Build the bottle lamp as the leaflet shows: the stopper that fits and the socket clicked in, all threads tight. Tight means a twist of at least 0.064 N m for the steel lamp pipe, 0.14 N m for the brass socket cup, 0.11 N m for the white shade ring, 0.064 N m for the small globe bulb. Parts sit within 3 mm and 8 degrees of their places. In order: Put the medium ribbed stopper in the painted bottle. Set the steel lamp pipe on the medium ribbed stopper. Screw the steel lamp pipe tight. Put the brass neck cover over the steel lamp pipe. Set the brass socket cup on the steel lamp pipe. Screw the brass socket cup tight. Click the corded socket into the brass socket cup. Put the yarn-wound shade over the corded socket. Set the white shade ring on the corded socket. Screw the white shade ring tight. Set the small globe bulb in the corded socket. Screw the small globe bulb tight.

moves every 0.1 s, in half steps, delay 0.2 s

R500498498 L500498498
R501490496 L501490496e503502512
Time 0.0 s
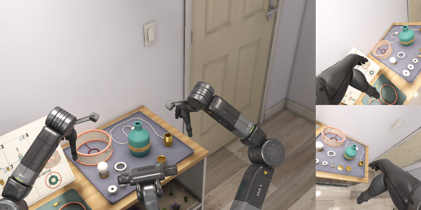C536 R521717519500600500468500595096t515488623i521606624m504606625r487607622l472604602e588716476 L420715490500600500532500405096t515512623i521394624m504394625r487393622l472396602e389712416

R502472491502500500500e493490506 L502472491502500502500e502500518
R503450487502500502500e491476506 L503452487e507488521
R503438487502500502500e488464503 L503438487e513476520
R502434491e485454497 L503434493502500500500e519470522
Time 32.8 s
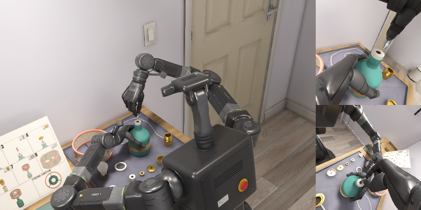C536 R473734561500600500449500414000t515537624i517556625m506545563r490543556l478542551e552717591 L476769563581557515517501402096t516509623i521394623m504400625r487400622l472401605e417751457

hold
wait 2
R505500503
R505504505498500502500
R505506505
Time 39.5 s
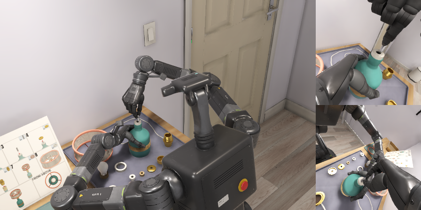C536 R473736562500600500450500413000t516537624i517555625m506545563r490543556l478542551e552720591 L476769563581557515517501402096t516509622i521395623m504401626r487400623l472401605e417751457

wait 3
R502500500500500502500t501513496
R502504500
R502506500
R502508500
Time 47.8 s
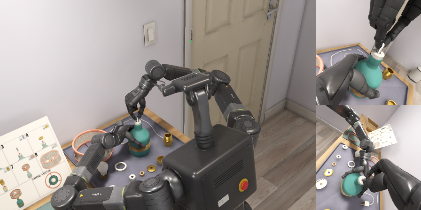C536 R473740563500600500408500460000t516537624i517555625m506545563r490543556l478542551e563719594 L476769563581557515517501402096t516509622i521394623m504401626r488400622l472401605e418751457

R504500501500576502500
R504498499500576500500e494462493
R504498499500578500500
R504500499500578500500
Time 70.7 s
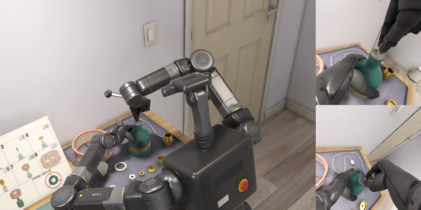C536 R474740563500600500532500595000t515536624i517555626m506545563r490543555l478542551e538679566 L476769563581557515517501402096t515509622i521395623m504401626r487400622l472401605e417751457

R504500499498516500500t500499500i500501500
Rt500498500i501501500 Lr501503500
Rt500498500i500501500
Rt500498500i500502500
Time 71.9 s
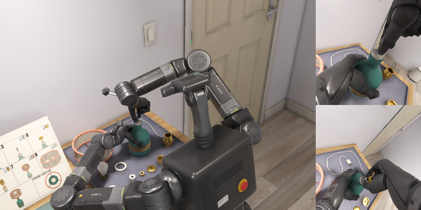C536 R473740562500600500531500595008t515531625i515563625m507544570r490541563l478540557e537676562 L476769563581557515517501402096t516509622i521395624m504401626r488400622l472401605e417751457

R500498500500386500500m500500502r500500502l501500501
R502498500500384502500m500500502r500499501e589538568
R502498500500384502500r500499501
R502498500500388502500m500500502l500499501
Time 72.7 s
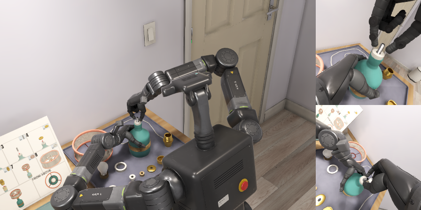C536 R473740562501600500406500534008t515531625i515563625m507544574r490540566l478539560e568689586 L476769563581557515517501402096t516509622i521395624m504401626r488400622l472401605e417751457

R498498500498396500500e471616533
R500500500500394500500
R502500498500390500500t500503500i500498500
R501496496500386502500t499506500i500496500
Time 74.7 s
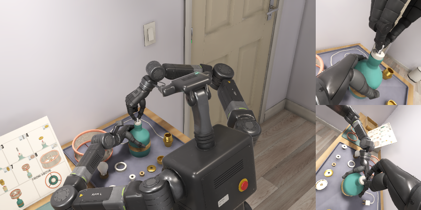C536 R473740563500600500406500465000t513538624i517556625m507544566r491539558l479540553e566711594 L476769563581557515517501402096t516509622i521395624m504401626r488400622l472401605e417751457

R502498498498608500500i502488495m500501498r499501499
R502498498500610500500
R502498498500614500500
R502498498500614500500t506514495r500502499l500501499e422442452
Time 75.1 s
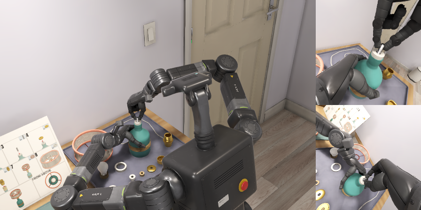C536 R473740563500600499407500536000t513538624i516556625m507545563r490541557l479541552e568699590 L476769563581557515517501402096t516509622i521395624m504401626r488400622l472401605e417751457

R502498498500614498500
R502498498500614498500
R502498498500616498500e408466435
R502498498500614498500e419454422
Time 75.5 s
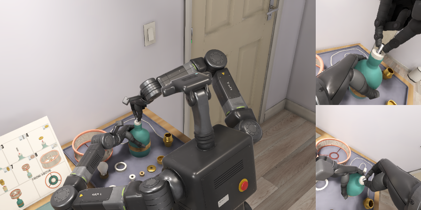C536 R474740563499600499457500590000t514537624i516556625m507545563r490542556l478542551e555688582 L476769563581557515517501402096t516509622i521395624m504401626r488400622l472401605e417751457

R502498498500614498500e425452414
R502498498500614498500e429464413
R502498498500612498500t505513496i501491497
R502498498498578498500t502505499i500496499
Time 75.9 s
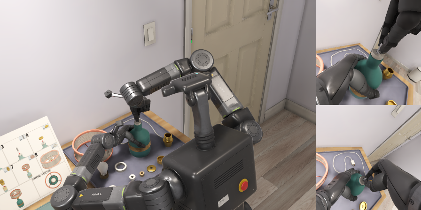C536 R474740563499600500532500595000t514537624i516556625m507545563r490543556l478542551e540680568 L476769563581557515517501402096t515509622i521395624m504401626r488400622l472401605e417751457

R502498500498534498500t500499500i500501500
hold
Rt501498500i500501500
Rt501498500i500502500
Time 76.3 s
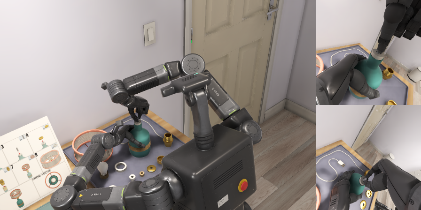C536 R474740563500600500569500573001t512535624i516557625m507545563r490543556l478542551e532679560 L476769563581557515517501402096t516509622i521395624m504401626r488400622l472401605e417751457

Rt501497500i499503500
hold
R503498497500496500500t501498500m500500502r500498503l500499501
R502498500500464500500i500502500m500499507r500498506l501498506e516482498
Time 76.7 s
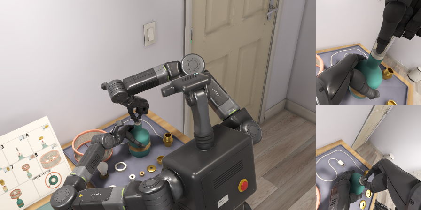C536 R473740563500600500569500573005t513533624i516559625m507545563r490543556l478542551e531679560 L476769563581557515517501402096t516509622i521395624m504401626r488400622l472401605e417751457

R502498502500424500500t501499500m500499505r500498506l500499504e543470511
R504496501500396500500m499499507r500500503l500499503
R504498499500386502500i500501500m499500505r500500502l501498503
R502498500500386502500m500500505r500500502
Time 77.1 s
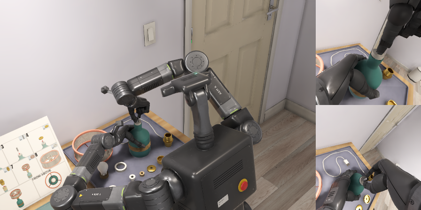C536 R473740563500600500542500591007t514531624i516562625m507544568r490540562l478540555e535676560 L476769563581557515517501402096t516509622i521395624m504401626r488400622l472401605e417751457

R502498500500386500500m500500502r500500502
R502498500500386500500m500500501r500500502l500500501
R502498500500388500500m500500501r500500502e587542567
R502498502500386500500l500501501
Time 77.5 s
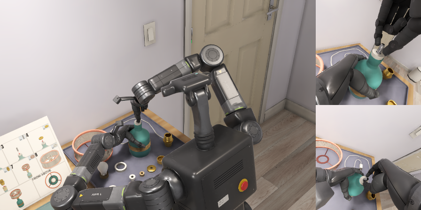C536 R473740563500600500466500594007t514531624i516563625m506544574r490540564l479538558e550676572 L476769563581557515517501402096t516509622i521395624m504401626r488400622l472401605e417751457

R502496500500386500500
R500498500498388502500l500501501e563568552
R500498500498394502500
R500496500498398502500
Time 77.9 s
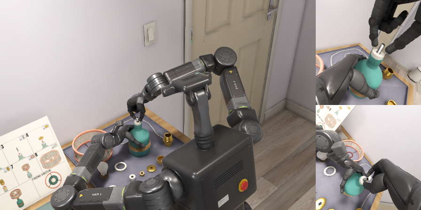C536 R473740562501600500410501544007t514531624i516563625m506543574r490540566l479539559e566686584 L476769563581557515517501402096t516509622i521395624m504401626r488400622l472401605e417751457

R500498500500398500500e488606538
R500500500500396500500e462618531
R502502500500394500500
R502498498500388500500t501505500i500497500
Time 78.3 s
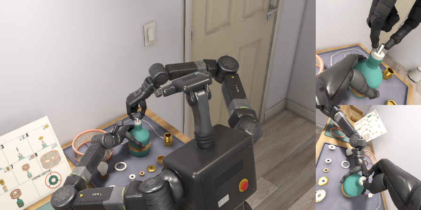C536 R473740562500600500403500476007t514531624i516563625m506543574r490540566l479539560e570701591 L476769563581557515517501402096t516509622i521395624m504401626r488400622l472401605e417751457

R501498496500386502500
R501500496500386500500t500505500i500496500
R502500498500384500500t500505500i500496500e398508463
R501498496502402500500t500499500i500496501
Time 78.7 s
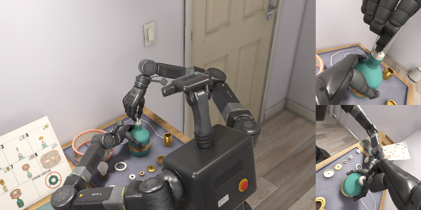C536 R473740562500600499445500417002t515535625i516560625m506544574r490540566l479539560e558716593 L476769563581557515517501402096t516509622i521395624m504401626r488400622l472401605e417751457

R501498496502446502500i501496500
R503498497502486500500t500504499i500498499
R504498501502508500500t500512497i501494497m500500498r500500499l500500499
R504498501502526500500t501513497i501492497m500500497r500500497l501500497
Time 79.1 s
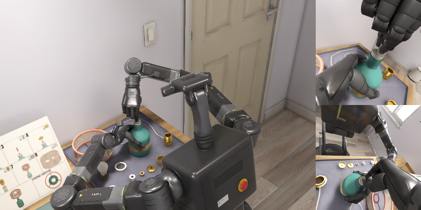C536 R473740562500600499495499400001t515534625i516556626m506544574r490540566l479539560e543717587 L476769563581557515517501402096t516509622i521395624m504401626r488400622l472401605e417751457

R502498500502562500500t501511497m500500497e557498524
R502498500500598500500m500500497r500500497l501501497
R502496502500616500500t503512496i502491496m500500497r500500497
R504496501498616502500t503513496i502489496m500500497r500500497l500500498e589474521
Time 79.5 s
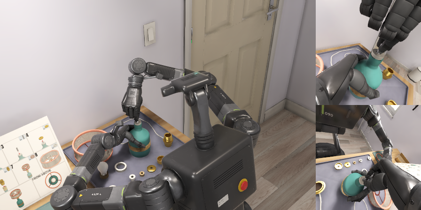C536 R473740562501600500468501405000t514536625i516556625m507544571r490540563l479539557e547717589 L476769563581557515517501402096t516509622i521395624m504401626r488400622l472401605e417751457

R502496500498614502500t504515495i502487495m500500497r500500497l500500498
R503496497500614502500t504516494i502486494m500500497r500500497l500500498
R502498498500608500500m500500497l500501498
R502496498500608500500m500500497r500501498l500501498e513436485
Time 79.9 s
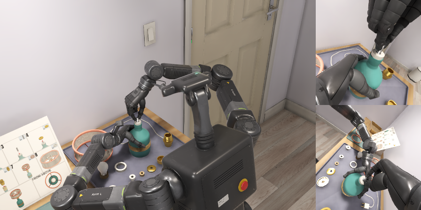C536 R473741563501600500407501464000t513537624i516556625m507544567r490540559l479540554e567710593 L476769563581557515517501402096t516509622i521395624m504401626r488400622l472401605e417751457

R502496498500610502500m500500497
R502496498500612502500e471428470
R502498498500616500500t505515495i502486495m500501498r499501499l500501499
R502498498502616500500
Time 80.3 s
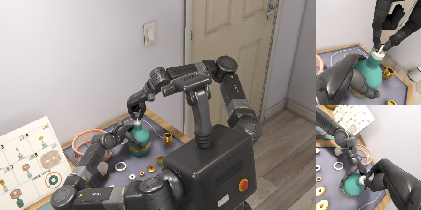C536 R473741563500600499404501527000t513538624i516556625m507544564r490541557l479541552e569701591 L476769563581557515517501402096t516509622i521395624m504401626r488400622l472401605e417751457

R502496498502616500500e412446446
R502498498502618498500r500501499
R502498498502620498500e404464435
R502498498502618498500e412460425
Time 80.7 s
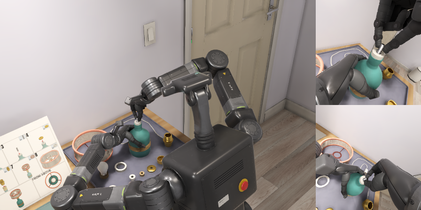C536 R474741563499600499451501587000t514538624i516556625m507545563r490542557l478542551e557689583 L476769563581557515517501402096t516509622i521395624m504401626r488400622l472401605e417751457

R502498498502618498500e421452413
R502498498502614498500e430454409
R502496498502578498500t506516495r500501500e452470433
R502496498502538500500
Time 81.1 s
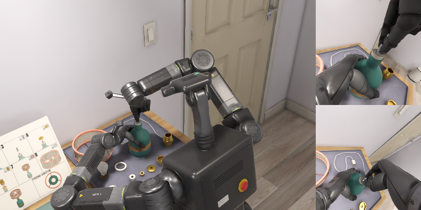C536 R474741562500600499528501596000t514538624i516556625m507545563r490542556l478542551e541681570 L476769563581557515517501402096t516509622i521395624m504401626r488400622l472401605e417751457

hold
R502498502
hold
R502498502500512500500t505514495
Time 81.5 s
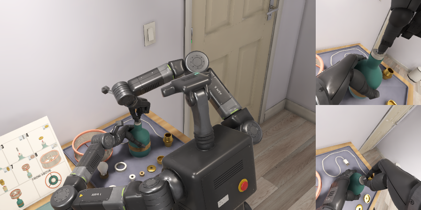C536 R474740562500600500551500586000t515538624i516556625m507545563r490543556l478542551e535677561 L476769563581557515517501402096t516509622i521395624m504401626r488400622l472401605e417751457

R502498502498538500500t505515494
R502498502498548500500
R502498502500532500500t505516494e482518500
hold
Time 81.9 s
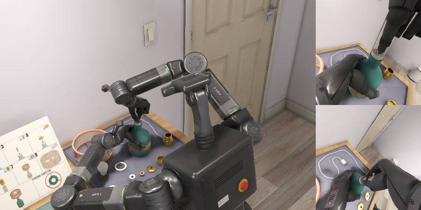C536 R474741562500600500563501577000t515537624i516556625m507545562r490543556l478542551e533678561 L476769563581557515517501402096t516509622i521395624m504401626r488400622l472401605e417751457

R502498502500502500500
hold
hold
Rt505513496i502489496
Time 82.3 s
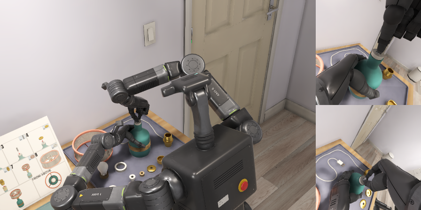C536 R474741562500600500570500571000t514537624i516556625m507545562r490543556l478542551e531680560 L476769563581557515517501402096t516509622i521395624m504401626r488400622l472401605e417751457

Rt502505499i501496499
Rt500499500i500501500
Rt500499500
Rt501499500i500502500
Rt501498500i500502500
Rt501495500i499505500m500500501r500500501l500500501
Rt501495499i499505500m500499505r500498503l501498503
Rm500499504r500497504l500499503
Rt500499500m500499507r500497504l500498505
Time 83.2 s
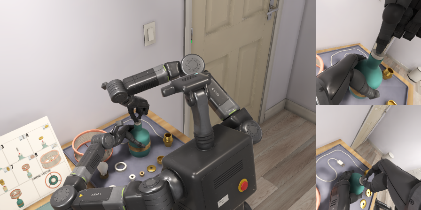C536 R474741563500600500570500571005t514533625i516559625m507545563r490543556l478542551e531680560 L476769563581557515517501402096t516509622i521395624m504401626r488400622l472401605e417751457

Ri500501500r500499506l500499503
R504496499m499501504
Rm499500502l501500502
R504494499m500500502r500500502
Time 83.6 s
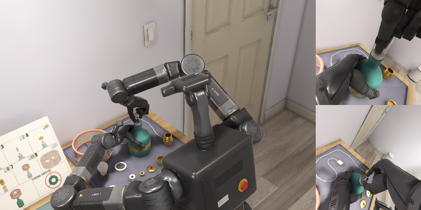C536 R474741563500600500570500571009t515530624i515563625m507543570r490540562l478540556e531680560 L476769563581557515517501402096t516509622i521395624m504401626r488400622l472401605e417751457

R502492500m500500502r500500501
R502480500m500500502l500500502
R502466500
R504470499m500500501
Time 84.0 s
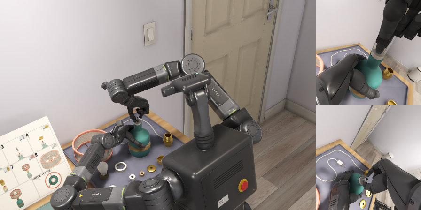C536 R474740562500600500570500571009t515530625i516564625m506544573r490540566l479540558e531679560 L476769563581557515517501402096t516509622i521395624m504401626r488400622l472401605e417751457

R504484499
hold
hold
Rt500499500i499501500
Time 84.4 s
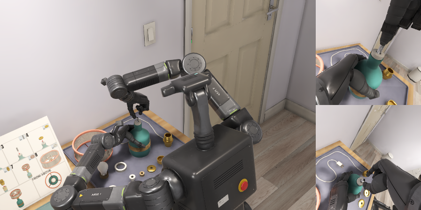C536 R474735562500600500570500571009t515530625i516564625m506544574r490540566l479540560e532678560 L476769563581557515517501402096t516509622i521395624m504401626r488400622l472401605e417751457

Rt500491502i499511502
Rt500477502i499526502
Rt501466500i500535499
Rt501468497i501529496
hold
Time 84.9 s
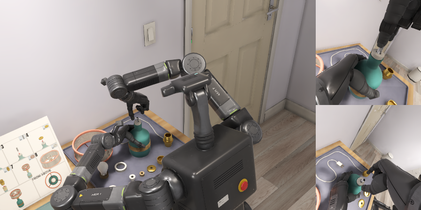C536 R474735562500600500570500571034t515514627i514583628m506544574r490540566l479540560e532678559 L476769563581557515517501402096t516509622i521395624m504401626r488400622l472401605e417751457

hold
hold
hold
hold
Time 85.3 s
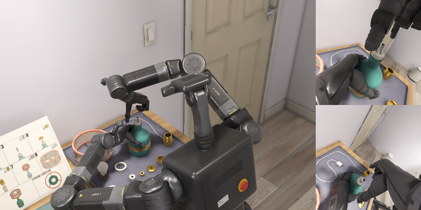C536 R474735562500600500570500571070t515488623i515603625m506544574r490540566l479540560e532678559 L476769563581557515517501402096t516509622i521395624m504401626r488400622l472401605e417751457

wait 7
Li498503501r500504501
hold
hold
hold
hold
Lr500502500
hold
hold
hold
R510492481500472500500t500506501i500498500e519470485 L502498500i500503501m500505500
R520486463500444500500t500512501i500492500e540452485 Lt500499500i500501500m500502500r500501500
R531486446502424500500t500514500i500489500 L500496498t500501500i500499500m500499500r500499500
R532496442500420500500t500512496i500491499 Lt500502499i500498499m500499500r500499500l500499499
R532508442500418500500t499511489i499490490 L498496500t500502499i499498499m500499500r500498500l500498499
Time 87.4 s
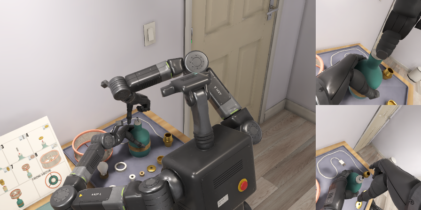C536 R476734558500600500552500586058t516497624i515596626m506544574r490540566l479540560e538671558 L475769563581557515517501401096t516509622i521394623m504400626r487400622l472401605e417751457

R531518448500420500500t500512484i500488483e546504539 L496494499t500503498m500498500r500498500l500497498
R527534455500418500500t501509491i501492491e539516547 L491490498t500505498i500495497m500494500r500494499l499494497
R521548465498418500500t500504499i501496497m500500499r500501499l500500499e534526550 L487486497t496508497i501493496m500486495r500487495l499488492
R514556472498420500500t500501497i500499496m500499500r500500501l500499500 L474478495t500507498i501495497m500487494r500487494
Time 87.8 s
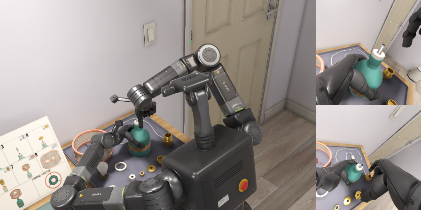C536 R481736548500600501506499600036t516512614i515581616m506544574r490540566l479540560e546670562 L475769563581557515517501402096t516512621i520391622m504398626r487398622l473400605e417751457

R513560477500420500500t499501498i499499498m500500499r500501500 L463470492i501497499l500492494
R511562477500420500500t500505497i500496499m500500497r500500498l501500498 L455464492l499494495
R509562477500420500500t500498500i500501499m500500501r499500500l501500500e530550553 L455462492t500501499l500496497
R509562477498420500500t500501500i501498497m500500501r499500500l500500499e534554552 L459468491l499496497
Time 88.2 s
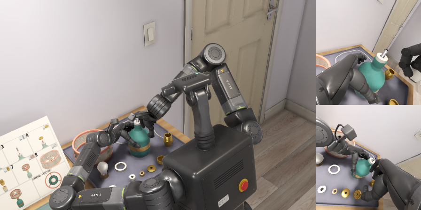C536 R484746542500600500452500588029t516516609i516578610m506543574r490540566l478539560e552676572 L470765562581557515518501402096t515521618i521385619m504384620r487384616l473391599e417749455

R509562477498420500500t500498498i500503497m500500502r500500502l500500501e537560553 L467472489
R510562479498418502500t500501499i500500501r500500501e536568549 L475474473500500502500t500501500
R508562480500420502500t500499499i500502500 L479472453499500506500
R508562482500432502500 L480466429496498519500
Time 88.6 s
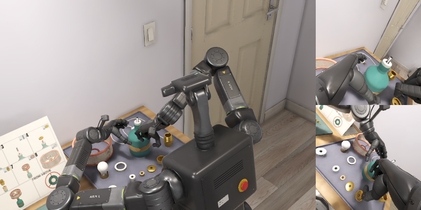C536 R485759538501600500413501550028t516517608i516576608m506543574r490540565l479539559e557686582 L461759560581557515517501402096t515521618i521385619m504384620r487383616l472388597e415747452

R507560484500448500500t500499499 L479458415494498528500
R504554491500470500500 L477448407491496535500
R503544495 L479442404490496539500
R502526498 L479434406491498541500
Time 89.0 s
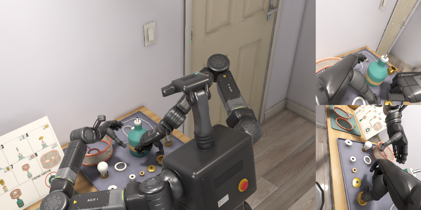C536 R486771534500600500400500505029t516516607i516578608m506543574r490540566l479539559e562698589 L457753548574566515519501402096t515522618i521385619m504384620r487383616l472388597e414741441

L481432408490498539500
L484428409490498539500
L486428411490498539500
L486424411491498541500
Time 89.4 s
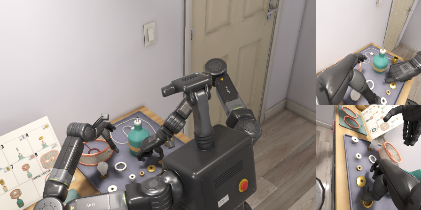C536 R487778533500600500400500499030t516516607i516578608m506543574r490540566l479539559e560703590 L451741527551585511522500402096t515522618i521385619m504384620r487383616l472388597e414728425

L485426413490498539500e512454462
L486430417490498537500e512458471
L486434421491498535500e511466477
L491442430492498530500
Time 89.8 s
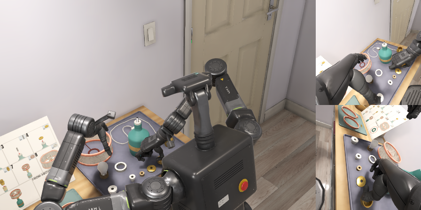C536 R486778533500600500400500500030t516516607i516578608m506543574r490540566l479539559e560703590 L447729512529595508524501403096t515522618i521385619m504384620r487383616l472388597e416721419

L492450438494498528500
L493460450493498522500
L494470462494500518500
L497482478
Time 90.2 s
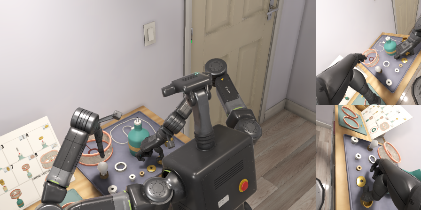C536 R486778533500600500400500500030t516516607i516578608m506543574r490540566l479539559e560703590 L443718497508600504526501403096t515522618i521385619m504384620r487383616l472388597e418716414

L502492491499500504500
L503496497
hold
hold
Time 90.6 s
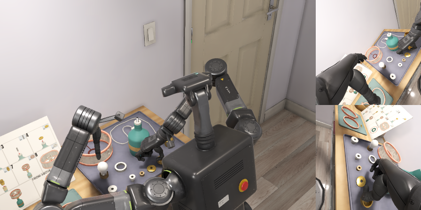C536 R486778533500600500400500500030t516516607i516578608m506543574r490540566l479539559e560703590 L442714492500600501526501403096t515522618i521385619m504384620r487383616l472388597e419714413

R504516501e494508499
R504536501
R504550501 L502498502
R502548500
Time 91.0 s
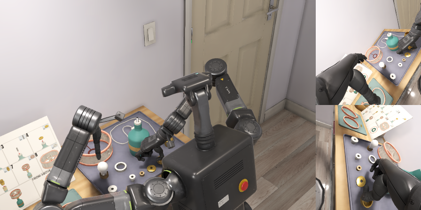C536 R486778533500600500400500500030t516516607i516578608m506543574r490540566l479539559e560703590 L442714492500600501526501403096t515522618i521385619m504384620r487383616l472388597e419714413

R502538500
R502528500
R502514500
hold
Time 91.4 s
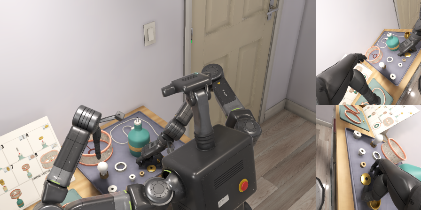C536 R487788533500600500400500500030t516516607i516578608m506543574r490540566l479539559e558711592 L442714492500600501526501403096t515522618i521385619m504384620r487383616l472388597e419714414

hold
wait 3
R504500499t501505500i500495500
hold
Ri501495500
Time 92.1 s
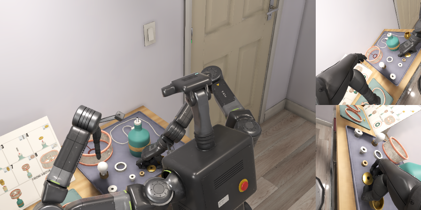C536 R487790533500600500400500500029t516517607i516578608m506543574r490540566l479539559e557713592 L442714492500600501526501403096t515522618i521385619m504384620r487383616l472388597e419714414

Rt501503500i501495500
Rt500502500i501495500
Rt499498499i500499499
R502500500t499500499i500498499m500500498r500500498l500500499
